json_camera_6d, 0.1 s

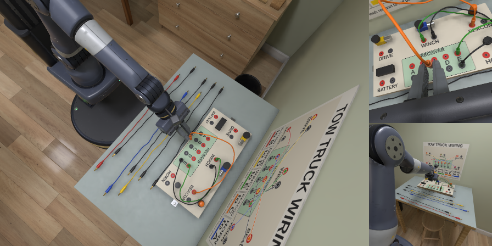R 12 43 696, 52 63 58, -60 75 -28, 10. Base. Camera 831, 7 -31 -95
{"arm": {"position": [0.012, 0.043, 0.696], "rotation": [0.609, 0.198, -0.768, -0.597, 0.752, -0.280], "gripper": 0.010}, "base": [0.000, 0.000, 0.000]}

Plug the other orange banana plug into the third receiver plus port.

{"arm": {"position": [0.010, 0.060, 0.749], "rotation": [0.671, 0.265, -0.692, -0.592, 0.754, -0.286], "gripper": 0.000}, "base": [0.000, 0.000, 0.000]}
